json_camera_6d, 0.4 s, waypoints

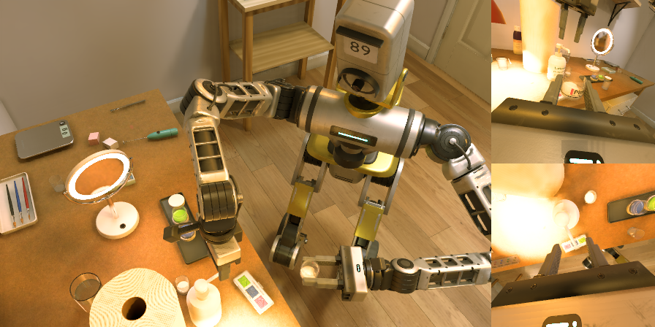R -56 207 849, -4 68 73, -43 -67 61, 48. L 138 238 911, -100 -4 3, 5 -75 66, 39. Base. Camera 1706, 0 -67 -75
{"right": {"position": [-0.056, 0.207, 0.849], "rotation": [-0.904, 0.287, -0.318, -0.427, -0.670, 0.607], "gripper": 0.048}, "left": {"position": [0.138, 0.238, 0.911], "rotation": [0.000, -0.665, -0.747, 0.053, -0.746, 0.664], "gripper": 0.039}, "base": [0.000, 0.000, 0.000]}

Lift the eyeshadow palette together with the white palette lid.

{"right": {"position": [-0.026, 0.198, 0.870], "rotation": [-0.984, 0.166, -0.061, -0.165, -0.733, 0.660], "gripper": 0.054}, "left": {"position": [0.137, 0.239, 0.911], "rotation": [0.000, -0.665, -0.747, 0.052, -0.746, 0.664], "gripper": 0.001}, "base": [-0.001, 0.000, 0.000]}
